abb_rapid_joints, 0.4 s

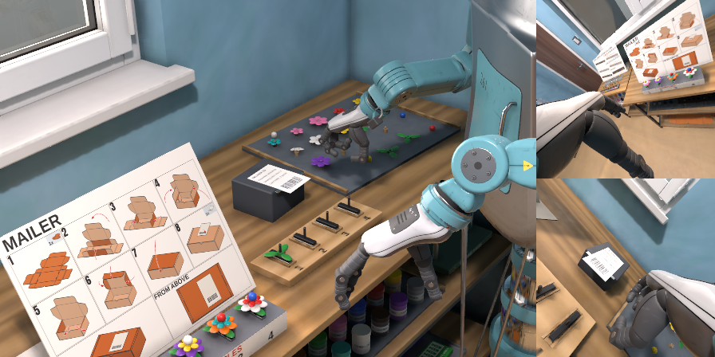R joints -16 36 -13 136 -9 -90 71, 317 -328 106, 0 0 -100, 75 -66 0, 18, tips 17 24 106, 17 69 107, 7 44 74. L joints 39 98 -42 129 68 -47 37, 409 387 294, 0 0 -100, -99 12 0, 96, tips 15 12 123, 21 -106 124, 4 -106 125. Torso joints 331. Base. Camera 654 1257 971, -9 -87 -49, -99 13 -4
T_ROB_R: MoveAbsJ [-16.3,36.2,-12.6,136.1,-8.6,-90.5,71.3], vmax, fine, tool0;
T_ROB_R: g_MoveTo 17.7;
T_ROB_R: Set_thumb [16.9,23.6,106.3];
T_ROB_R: Set_index [17.0,69.1,107.4];
T_ROB_R: Set_middle [6.7,43.6,73.8];
T_ROB_L: MoveAbsJ [39.3,98.3,-42.2,128.8,67.9,-47.2,37.3], vmax, fine, tool0;
T_ROB_L: g_MoveTo 96.0;
T_ROB_L: Set_thumb [15.2,12.0,123.1];
T_ROB_L: Set_index [21.2,-105.7,124.2];
T_ROB_L: Set_middle [4.1,-106.2,125.3];
Set_torso [331.0];
Set_base [0.0,0.0,0.0];

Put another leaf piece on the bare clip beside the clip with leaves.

T_ROB_R: MoveAbsJ [-40.2,42.3,4.9,134.8,-5.0,-73.7,79.7], vmax, fine, tool0;
T_ROB_R: g_MoveTo 16.9;
T_ROB_R: Set_thumb [16.7,24.3,106.3];
T_ROB_R: Set_index [17.0,70.0,107.4];
T_ROB_R: Set_middle [6.7,43.6,74.0];
T_ROB_L: MoveAbsJ [39.3,98.2,-42.1,128.8,67.9,-47.3,37.3], vmax, fine, tool0;
Set_base [0.1,0.1,0.0];
